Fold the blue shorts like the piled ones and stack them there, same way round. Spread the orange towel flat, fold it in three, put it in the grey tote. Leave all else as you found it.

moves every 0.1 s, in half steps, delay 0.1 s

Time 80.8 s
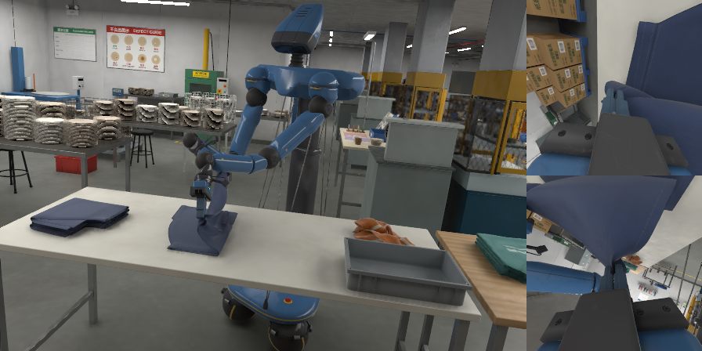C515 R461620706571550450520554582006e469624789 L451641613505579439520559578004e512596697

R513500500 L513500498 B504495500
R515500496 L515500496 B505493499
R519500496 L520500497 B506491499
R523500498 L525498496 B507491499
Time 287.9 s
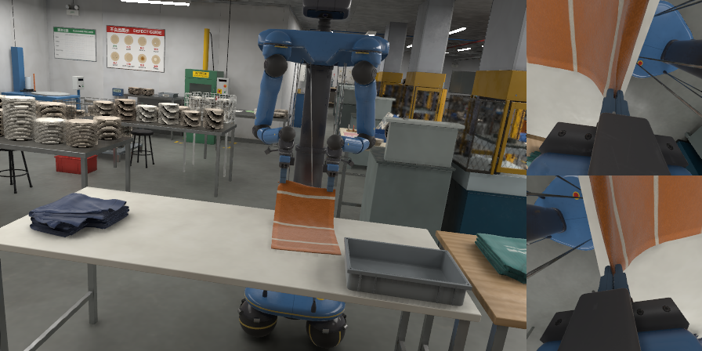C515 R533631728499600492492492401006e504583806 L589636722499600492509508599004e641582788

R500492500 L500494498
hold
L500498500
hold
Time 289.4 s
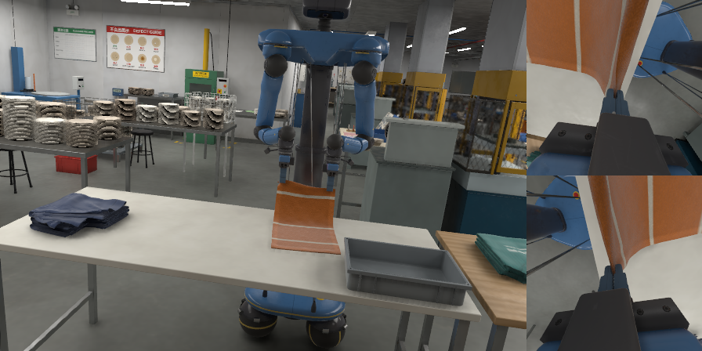C515 R532631725499600494492494401006e506584804 L588636720500600493508507599004e639583786

R494518475504498499500 L493516481504498499500
R494520471504498499500 L493516477504498499500
R493522467506498499500 L494518475506498499500
R495522466506498501500 L494520475506498499500
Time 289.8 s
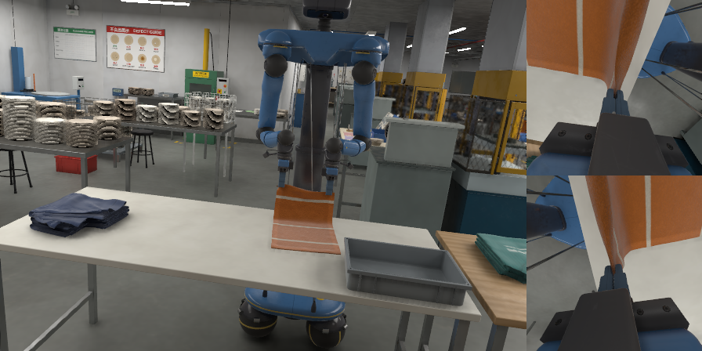C515 R531635720500600497494497400006e509586798 L587639715500600496506504600004e634585782

R495522466506500501500 L496520474506498501500
R495524466508500499500 L496520472508498501500
R497524466510500499500 L498520472510500499500
R499522466510500499500 L498520472510500499500
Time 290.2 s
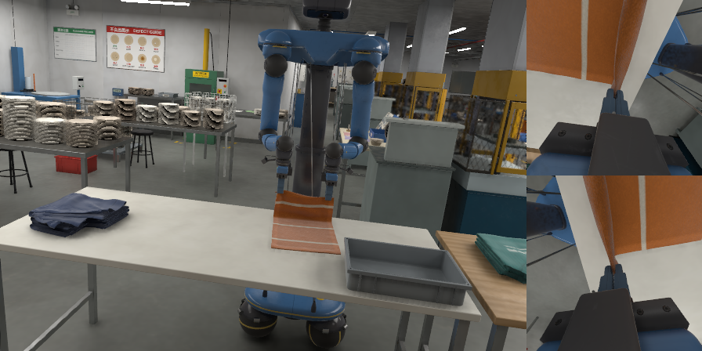C515 R530642711500600504495504400006e513587786 L586645709500600503505497600004e627587774

R497522466508500501500 L498518472510500501500
R499524466508500501500 L500518474510500501500
R499524466510500499500 L500520474510500499500
R499524468510500499500 L500520474510500499500
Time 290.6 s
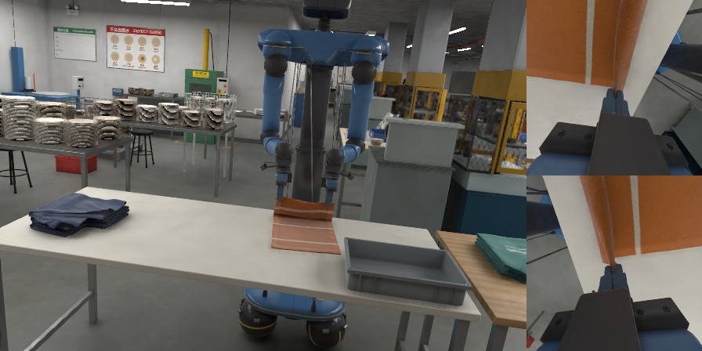C515 R529646704500599510494510401006e515588777 L586648703500600510505490599004e623588768

R500524470510500501500 L498520474510500499500
R498524470510500501500 L498520472510500499500
R498524470510500499500 L498522472510500501500
R498526470510500499500 L500522474510500501500
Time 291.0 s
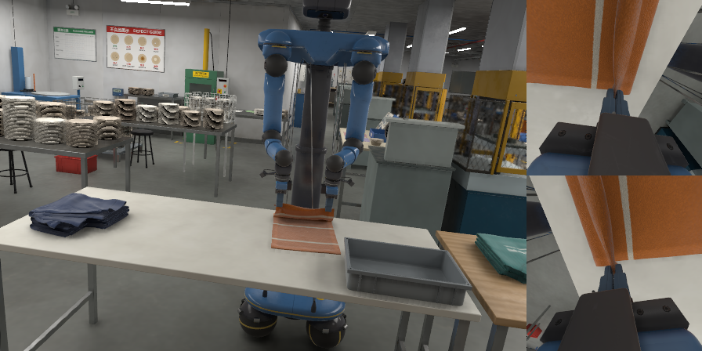C515 R529652698500598518495518402006e517586765 L585653697501598517505482598004e619587759

R498526470510500501500 L500522474512500498500
R500524470510500501500 L498522474512500498500
R500524470510500499500 L498522474510500501500
R498526470508500499500 L498522474508500501500
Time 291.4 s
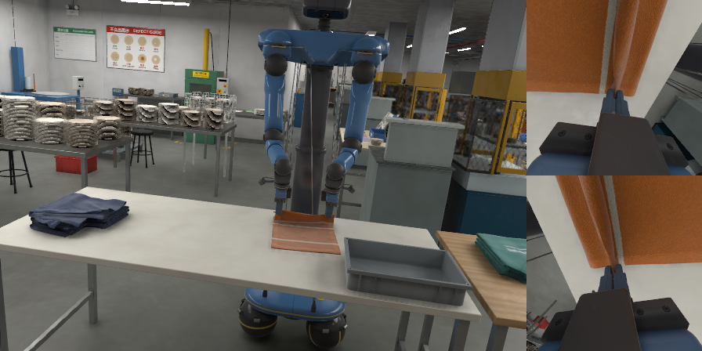C515 R529658691501596526495526404006e518583753 L585659691502597526505474596004e614586748

R498524472506500501500 L498522474506500499500
R498522474504500499500 L498520476506500499500
R498520476504500499500 L499518478
R499518480 L499516482502500500500
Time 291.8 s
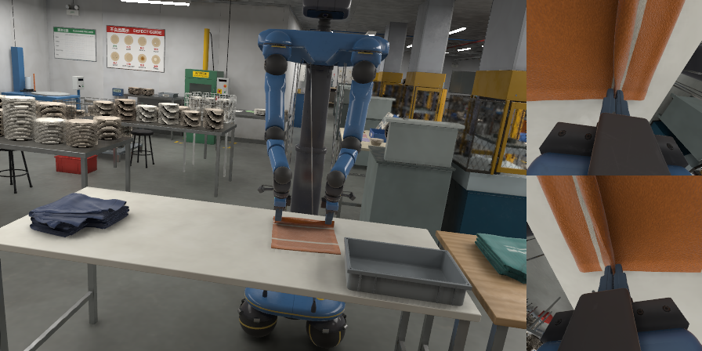C515 R528663684502595532495532405006e519578740 L585664685502595531505469595004e611583738

R499514482502500500500 L500514486502500500500
R498512486 L500510488504500499500
R499508490 L501508490
R499504494 L499506494
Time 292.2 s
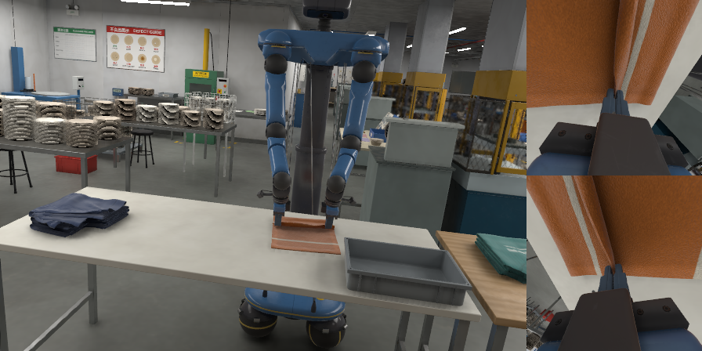C515 R528667680502594534495534406006e520573730 L585667682502594533505467594004e609581732

R499502496502500500500
R500502500 L500500500
hold
hold
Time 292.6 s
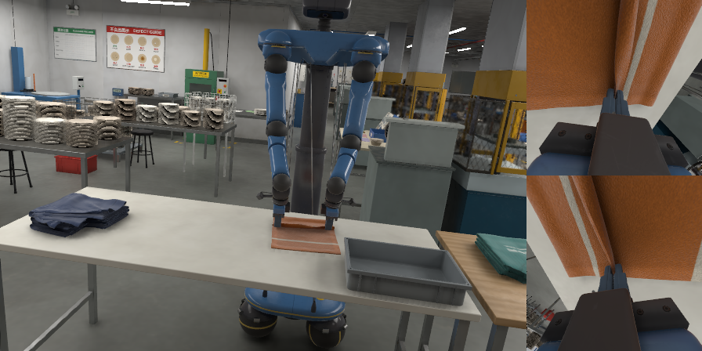C515 R528668679502594535495535406006e520570726 L585668681502594534505466594004e608580730

R500498500498500500500
R500498500496500501517 L500498500498500500519
R500498502492500501500 L500498500494500501500
R500496502490500501527 L500498502490500501529
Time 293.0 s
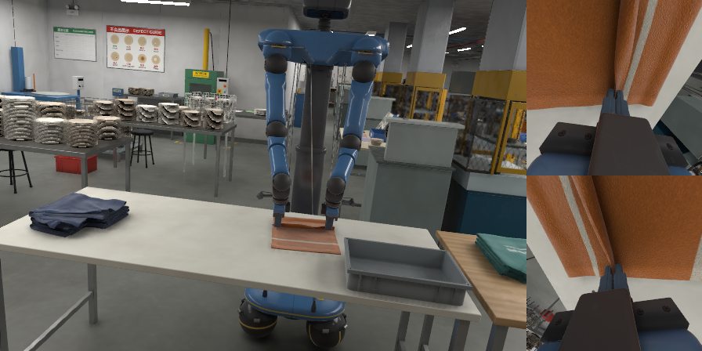C515 R528668679502594533495533406006e520571728 L585668681502594533505467594004e609580730

R500496502488500502500 L500496502488500500500
R500496500484500500518 L498496502486500500531
R500498500484500500500 L498498502484500502500
R500498500484500500510 L500498502484500502512
